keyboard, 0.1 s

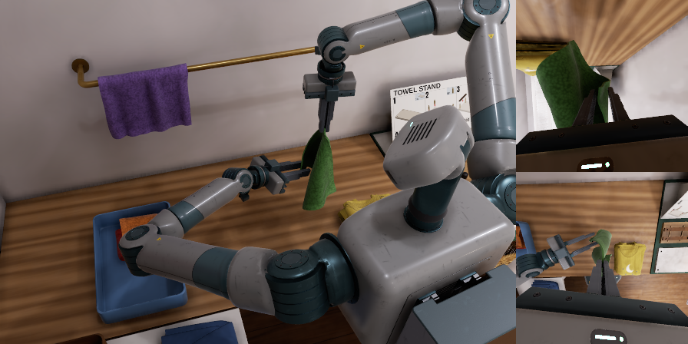R 182 886 1001, 1 100 -1, 100 -1 9, 3. L 137 1092 1034, 76 37 53, -57 0 82, 29. Base. Camera 2099, 0 73 68, 100 0 0

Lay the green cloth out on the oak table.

R> x2 L> x8
